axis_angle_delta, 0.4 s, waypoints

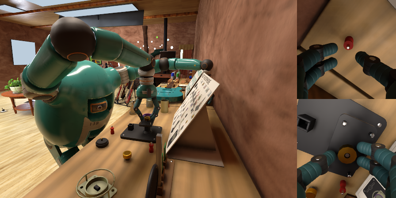R 415 18 88, 0 0 -100, 73 68 0, 29, tips 0 -24 146, 12 22 147, -12 22 147. L 604 446 68, 5 6 -100, -62 -78 -7, 24, tips 0 21 146, 12 -20 147, -12 -21 146. Base. Camera 710 -503 328, -47 85 -26, 88 48 -1

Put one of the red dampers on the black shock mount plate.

right position: 0.2 0.0 0.0; rotation: 0.00 0.00 1.00 54.9; gripper: 2.9; thumb: 0.0 0.1 0.0; index: 0.0 0.0 0.0; middle: 0.0 0.0 0.0
left position: -0.1 -0.1 0.0; gripper: 2.5; thumb: 0.0 0.0 0.1; index: 0.0 0.0 0.0; middle: 0.0 0.0 0.0
base: 0.0 0.0 0.0
